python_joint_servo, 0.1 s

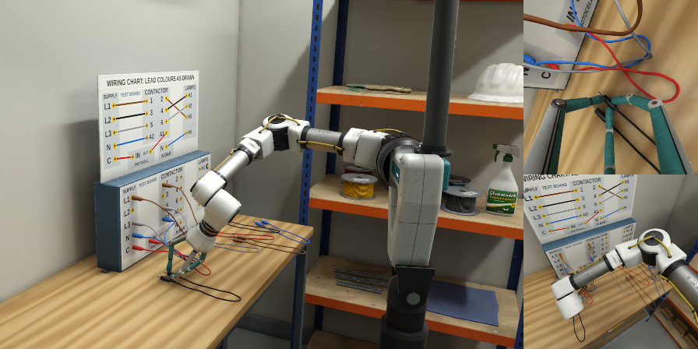R joints 97 29 -114 95 -125 70 100, 655 -137 861, 53 -21 -82, -76 31 -57, 14, tips 0 -20 200, 11 2 196, -9 2 196. Torso joints 364. Base. Camera 269 1229 1525, 10 -97 -24, -99 -11 5
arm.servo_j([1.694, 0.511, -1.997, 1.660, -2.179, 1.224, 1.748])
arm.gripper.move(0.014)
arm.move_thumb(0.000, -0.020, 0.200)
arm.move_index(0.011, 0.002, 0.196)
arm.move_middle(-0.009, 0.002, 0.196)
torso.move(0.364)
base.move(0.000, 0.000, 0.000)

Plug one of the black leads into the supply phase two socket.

arm.servo_j([1.728, 0.457, -1.988, 1.623, -2.111, 1.301, 1.679])
arm.gripper.move(0.000)
arm.move_thumb(0.000, -0.020, 0.199)
arm.move_index(-0.005, 0.001, 0.191)
arm.move_middle(0.005, 0.000, 0.190)
